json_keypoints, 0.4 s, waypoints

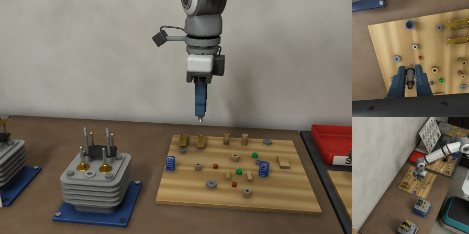R 556 320 171, 0 -1 -100, 100 -5 0, 15. Base. Camera -137 285 450, 91 12 -40, 13 -99 0
{"arm": {"points": [555.6, 321.0, 291.0, 538.6, 321.1, 171.0, 573.6, 319.4, 171.1]}, "base": [0.0, 0.0, 0.000]}

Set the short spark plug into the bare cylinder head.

{"arm": {"points": [483.8, 407.6, 331.1, 472.7, 399.8, 211.1, 495.2, 414.9, 211.1]}, "base": [-0.2, 0.0, 0.000]}
